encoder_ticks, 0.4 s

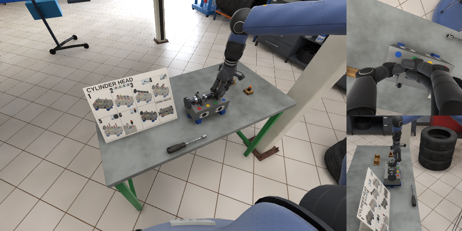R joints 111 56 -119 108 -76 7 22, 715 -417 973, 0 0 -100, -45 89 0, 0, tips 0 -10 159, 15 2 156, -15 14 162. Torso joints 728. Base. Head -12 49. Camera 132 -24 1540, 64 -13 -76, -21 -98 0
3307,2687,693,3271,1189,2127,2302,0,0,-10,159,15,2,156,-15,14,162,728,0,0,2048,1912,2605

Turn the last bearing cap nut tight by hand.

3301,2687,701,3273,1186,2127,2647,0,0,4,149,15,-3,153,-15,-4,152,728,0,0,2048,1912,2605
